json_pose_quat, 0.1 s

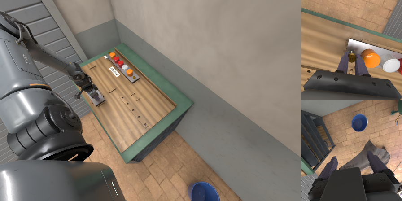R 363 -337 267, 0 0 -100, 0 -100 0, 94. L 105 647 86, 0 0 -100, -20 98 0, 23. Base. Head 55 61. Camera 197 54 831, 27 40 -87, 82 -57 0
{"right": {"position": [0.363, -0.337, 0.267], "rotation": [0.000, 1.000, 0.000, 0.000], "gripper": 0.094}, "left": {"position": [0.105, 0.647, 0.086], "rotation": [0.000, 0.101, -0.995, 0.000], "gripper": 0.023}, "base": [0.000, 0.000, 0.000], "head": [0.968, 1.065]}

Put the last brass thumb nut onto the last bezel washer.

{"left": {"position": [0.105, 0.647, 0.075], "rotation": [0.000, 0.101, -0.995, -0.001], "gripper": 0.018}}
